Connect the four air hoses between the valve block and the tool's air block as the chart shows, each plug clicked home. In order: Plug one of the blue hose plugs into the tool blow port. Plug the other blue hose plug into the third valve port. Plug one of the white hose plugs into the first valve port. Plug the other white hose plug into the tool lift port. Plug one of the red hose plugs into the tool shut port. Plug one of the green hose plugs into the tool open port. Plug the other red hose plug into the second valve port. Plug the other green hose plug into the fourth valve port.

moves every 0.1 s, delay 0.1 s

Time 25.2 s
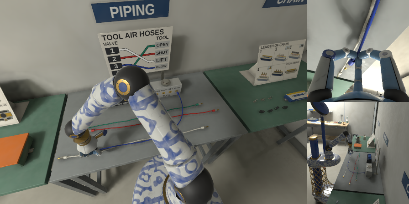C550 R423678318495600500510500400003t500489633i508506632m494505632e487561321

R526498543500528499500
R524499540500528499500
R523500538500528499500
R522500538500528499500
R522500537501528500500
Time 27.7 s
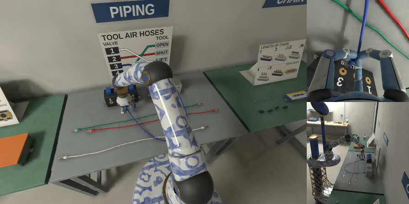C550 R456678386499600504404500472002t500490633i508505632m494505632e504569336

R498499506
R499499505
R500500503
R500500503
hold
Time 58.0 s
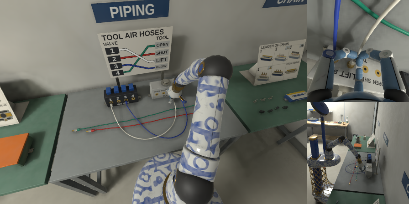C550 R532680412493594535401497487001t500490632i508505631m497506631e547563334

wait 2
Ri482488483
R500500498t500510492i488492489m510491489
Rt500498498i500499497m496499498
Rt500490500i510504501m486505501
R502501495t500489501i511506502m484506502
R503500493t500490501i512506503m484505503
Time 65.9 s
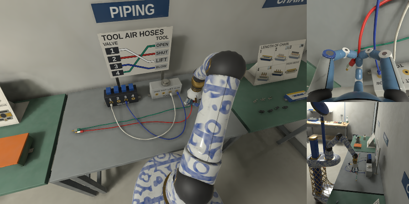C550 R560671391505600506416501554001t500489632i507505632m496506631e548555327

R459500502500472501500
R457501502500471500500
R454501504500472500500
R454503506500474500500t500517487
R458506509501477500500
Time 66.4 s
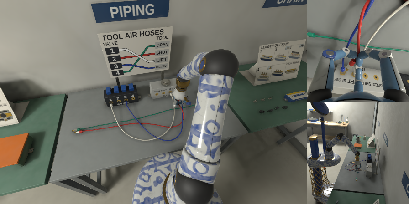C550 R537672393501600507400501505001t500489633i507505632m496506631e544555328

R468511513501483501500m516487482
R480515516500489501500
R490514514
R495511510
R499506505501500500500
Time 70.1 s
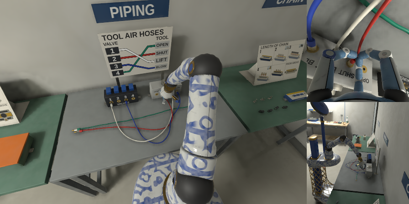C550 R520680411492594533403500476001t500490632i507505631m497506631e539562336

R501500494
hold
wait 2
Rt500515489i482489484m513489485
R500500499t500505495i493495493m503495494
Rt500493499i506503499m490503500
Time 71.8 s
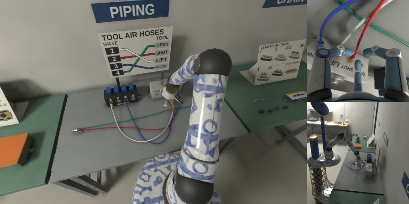C550 R524672403494594533402500481027t500478632i519511633m482511632e540554328

R527495497495527500500
R526500499495528500500
R525502499495529500500
R523503499495529501500
R522503499495528502500
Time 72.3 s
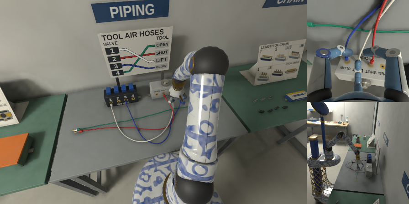C550 R538669401507597524404500529027t500479632i519511633m482511632e536552327

R522504499495528503500
R522505499495528503500
R522507500496528503500
R523508500497528503500
R523510499497528504500
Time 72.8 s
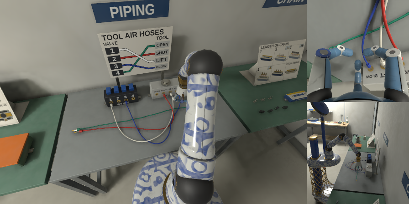C550 R550672400511599510432500573027t500479632i519511633m482511632e536557332

R523512499498527504500
R522512499499523504500
R520512499499518503500
R517510499499512502500
R513508499500506501500
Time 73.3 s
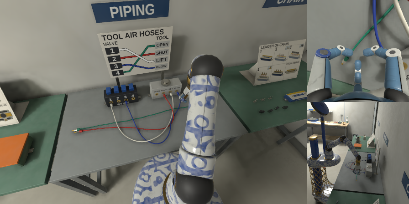C550 R561678399507600502470500595027t500479632i519511633m482511632e541564337

R507504499
R502501499500501500500
hold
hold
R504502502
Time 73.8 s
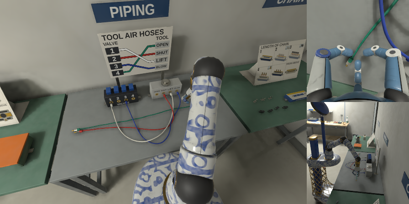C550 R564680399506600501476500597027t500479632i519511633m482511632e543566338

R508505504
R511508506501499500500
R513510507
R511512505
R506513503
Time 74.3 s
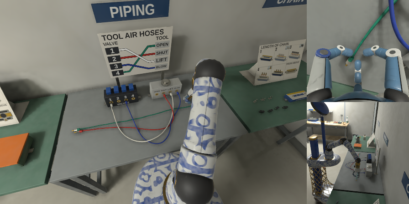C550 R569683401506600502475500597027t500479632i519511633m482511632e546570340

R502511501
R501507501
hold
hold
hold
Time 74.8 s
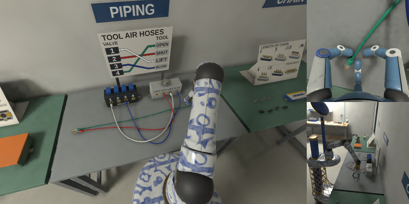C550 R570688402506600502475500597027t500479632i519511632m482511632e548574341

Ri499500500
Rt500505500i496498500m504498500
hold
Ri496498500m504497500
Rt500504500i496498500m504497500
Ri496498500m504497500
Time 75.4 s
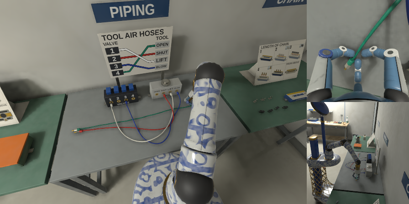C550 R570688402506600502475500597018t500483632i515509632m485509632e548573341

Rt500504500i496497500m504498500
Rt500504500i496497500m504498500
Rt500504500i496497500m505498500
Rt500505500i496497500m505497500
Rt500501499i495497499m505496499
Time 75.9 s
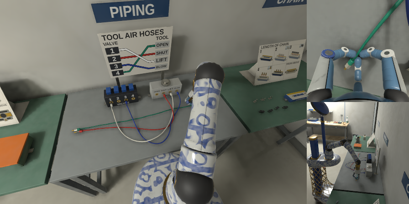C550 R570688402506600502475500597009t500487634i511507633m490507634e548573341

Rt500504497i495497497m505496496
Rt500511492i487492489m514491488
Rt500517488i481489482m520488481
Rt500518486i479487479m521487478
Ri480488481m520487480
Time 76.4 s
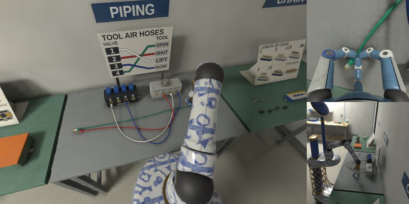C550 R570688402506600502475500597004t500489633i509506632m494505633e548574341

hold
Rt500517487m519487480
hold
Ri480488481
R499496499
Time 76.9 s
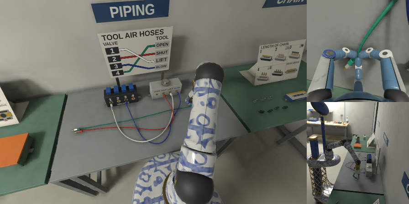C550 R570688402506600502475500597003t500489633i508505632m494505632e548574341

R498490499
R495480499500496501500
R490470498500490500500
R482467495500483500500
R471473493499477500500
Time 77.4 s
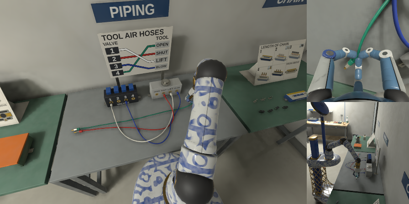C550 R568680402505600503469499595003t500490633i508505632m494505632e546568338

R465482493499473499500
R463490493500471499500
R465495493500471500500
R466498492499471500500
R467499493499472500500
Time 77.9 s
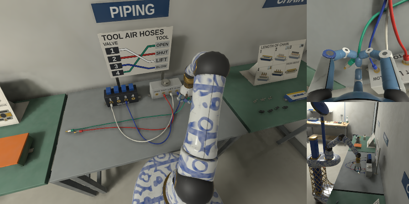C550 R551671398504600505428499569003t500490632i508505632m494506632e541558332

R467500493499472500500
R467500493500472500500
R466500493500471500500
R465500493500471500500
R464500494500472500500
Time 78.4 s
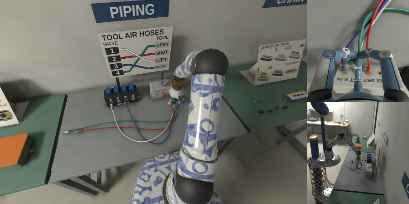C550 R533671394502600507403500523002t500490632i508505632m494505632e538555329

R463502494500473500500
R463504496500475500500
R468508501500480501500
R477513509500485501500
R485515513500490500500
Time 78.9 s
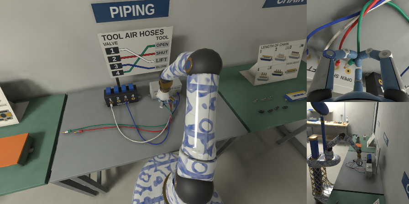C550 R514673393499600507403500476002t500490632i507505632m494505632e535556331

R493513512
R497508508
hold
hold
R500500500501500500500
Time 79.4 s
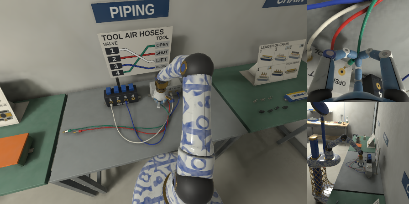C550 R510679397498600507405500468002t500490632i507505632m494505632e533562336

hold
hold
hold
R498498504
R496497509
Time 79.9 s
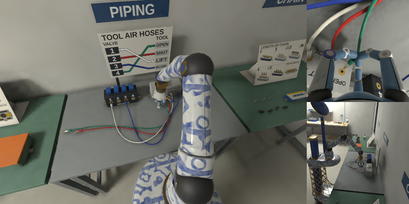C550 R510679397498600508405500468002t500490632i507505632m494505632e533562336

R496498510
R497499508
R499499505
R499500505
R499500504
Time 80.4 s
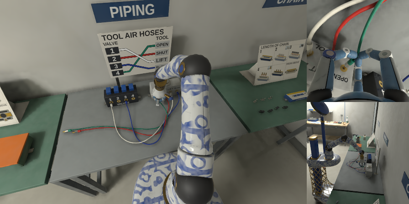C550 R509678401498600507405500468002t500490632i507505632m494505632e532564338

R499500503
hold
R500499501
hold
hold
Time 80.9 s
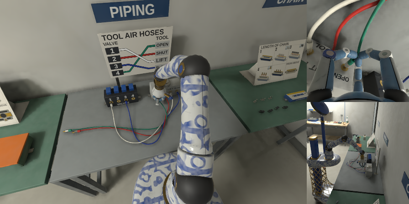C550 R508678403498600508405500468002t500490632i507505632m494505632e532565338

R501501502507498501500
R501503503513497503500
R501503505515497504500
R500503507515497504500
R498502509514498503500
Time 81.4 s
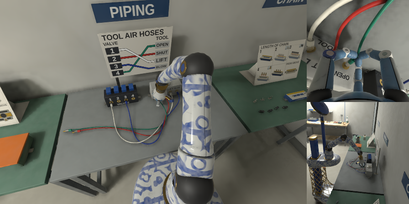C550 R509679405494597524406503465002t500490632i507506632m494505632e533561336

R497500510512499503500
R497500510508499502500
R497500511
R496500513501500500500
R496499513
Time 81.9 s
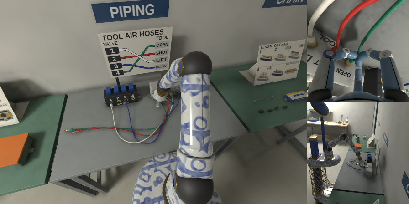C550 R508680408490592537407505464002t500490632i507506631m494506632e531560335

hold
Rm519487481
hold
hold
hold
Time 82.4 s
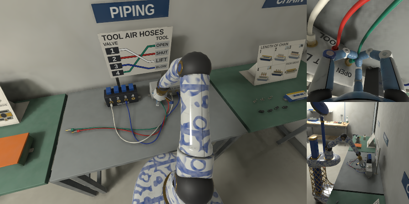C550 R508680409490592537407505464002t500490632i507506631m494506632e530560335

R499500503
R500500498
R501500496
R501500495
R501501496
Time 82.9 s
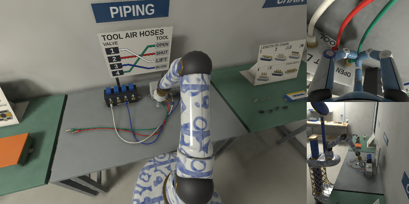C550 R508680406490592538407505464002t500490632i507506631m494506632e530559334

hold
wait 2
R500500499t500514490i484489485m517488483
Rt500504495i494495493m506495492
R500500499t500493500i507502500m492502499
Rt500489500i511505501m488505500
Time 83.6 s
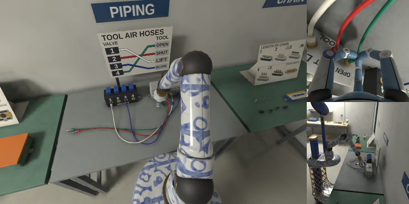C550 R508680406490592538407505464002t500490632i507506631m494505633e530559333

R501500496t500489501i513506503m486506501
R502500494i508504502m491504501
R502499493t500499501i503502501m497502501
R502496491
R502488491t500501500i499500500m501500500
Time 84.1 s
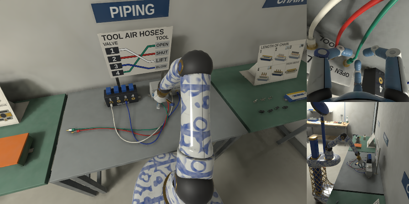C550 R509680404490592538407505464029t500477632i519511632m481511632e530558333

R500480490
R487476486499496500500
R470477480498492499500
R456485476496487499500
R447494475496484498500
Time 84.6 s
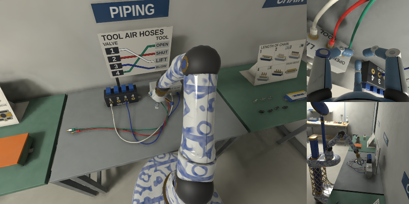C550 R503670397489592536409505459027t500478632i518511632m481511633e530550325

R443499477496481498500
R441501477495479498500
R442502477495477497500
R443502477495476497500
R442501477495475496500
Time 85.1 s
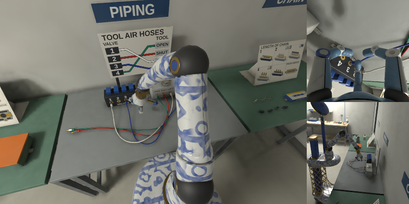C550 R474669384482596524429504430027t500478632i518511632m481511633e522551326

R443501477496474496500
R443502477496474495500
R443502477497474495500
R442502477498475495500
R442502476498476495500
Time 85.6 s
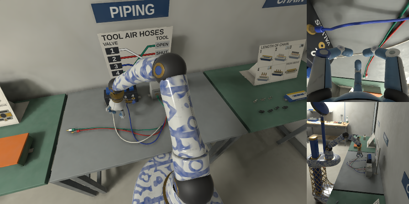C550 R443670371484598508470502405027t500478632i518511632m481511633e510560332

R443503476498477495500
R444504477499478495500
R445508478500481496500
R448513479501483497500
R457517482501487498500
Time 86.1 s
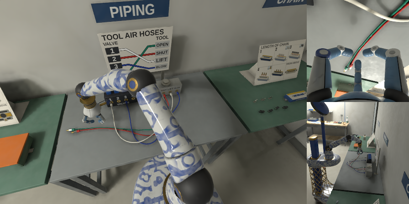C550 R413672359492600499511500401027t500478632i518511632m481511633e488576333

R467518486501491499500
R478515491501495499500
R486510495501497500500
R493505498
hold
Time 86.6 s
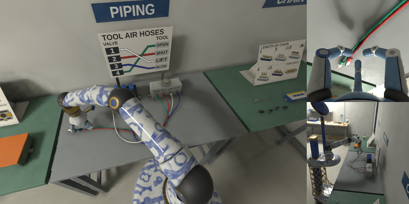C550 R398680352496600499527500404027t500478632i518511632m481511633e473590329

R500500500
hold
R500500500
R498502499
R495504498
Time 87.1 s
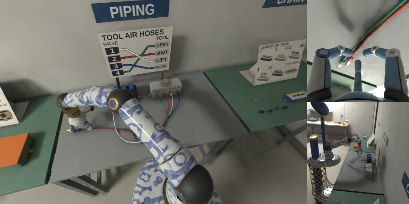C550 R397681352495600499527501404027t500478632i518511632m481511633e473590328

R491508497499500500500
R490511496499499500500
R492512497
R497511499
R499509499
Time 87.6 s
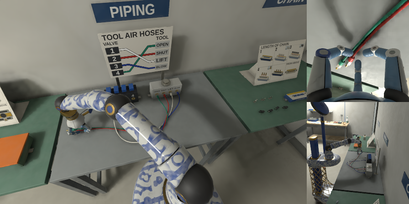C550 R393685350495600498528499404027t500478632i518511632m481511633e469596327

R500505500
R500503500
hold
hold
R500501499t500499502
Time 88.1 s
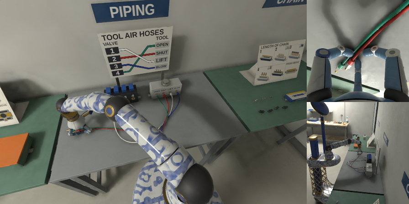C550 R392687350495600499528500404026t500479631i518511632m481511633e468598326

Rt500501502i498498500m502498500
Rt500503501i496497500m504497500
Rt500503501
Rt500503501i496498500m504498500
Rt500503501i496498500m504498500
Ri496498500m504498500
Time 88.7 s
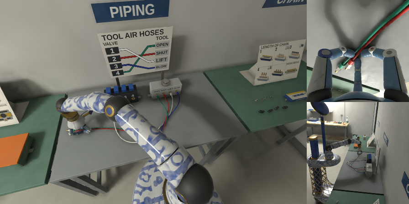C550 R392687350495600499528500404017t500483631i514508633m486508633e468598326

Rt500503501i496498500m504497500
Rt500498501i496497500m504497500
Rt500497501i495497500m505497500
Rm505497500
Ri495497499m505497499
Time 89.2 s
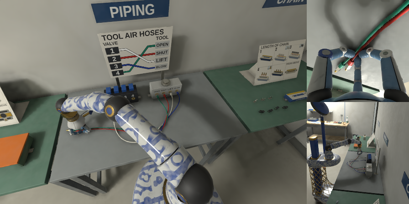C550 R392687350495600498528500404009t500483631i509505634m491505633e468598327

Ri494497499m506497499
Ri494497499m506497499
Ri494496499m506497499
Rt500502500i495497496m504498497
Rt500508497i488493490m511494490
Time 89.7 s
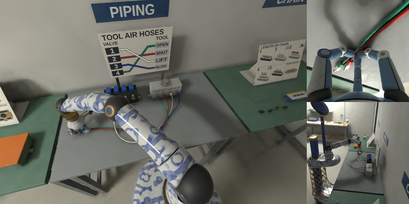C550 R392687350495600498528500404004t500482632i506504635m495502635e468598327

Rt500505501i497498498m505498498
Rt500505498i490494492m510495493
Rt500511493i482489484m518491484
Rt500516488i476486475m524487475
Rt500516489m523488476
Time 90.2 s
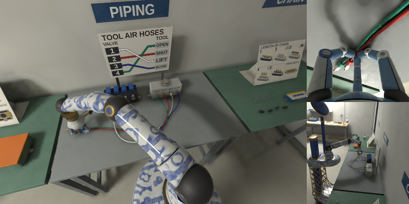C550 R392687350495600499528500404002t500484632i506503634m496501634e468598326

hold
hold
hold
R502496500
R504487501500501500500
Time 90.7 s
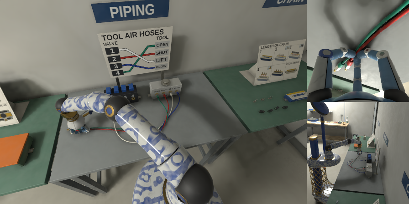C550 R392687350495600499528500404001t500485632i506502634m496500633e468598326

R507474503500507501500
R512466505500514501500m524488476
R522469509499521500500
R530477512499526500500
R534486514499529500500
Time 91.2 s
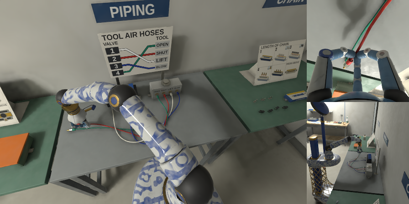C550 R400674353494600500504500400001t500485632i506502634m496501633e475585328

R534492513499529500500
R532497513500529500500t500516489
R532499513500529500500
R531499512500529500500i476487476
R530499512499529500500
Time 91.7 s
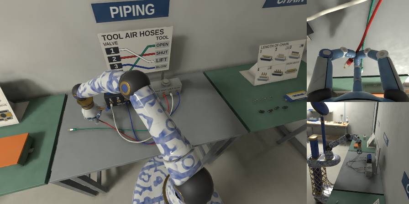C550 R417671360494600503452500412001t500485632i506502634m496501634e486572329

R530499512499529500500
R531500513500529500500
R533501514500529500500
R534501515500528500500
R533502517500526500500
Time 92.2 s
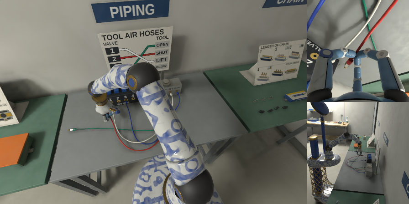C550 R434671367496600506414499449000t500485632i506502634m496500634e493564328

R529505518500523500500
R520511520500518499500
R511515520500513499500
R503514516501507499500
R499510511
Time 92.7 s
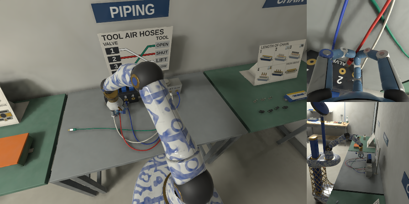C550 R445676377499600507402500482000t500485632i506502634m496500634e496565330

R499506506
R500502502
hold
hold
hold
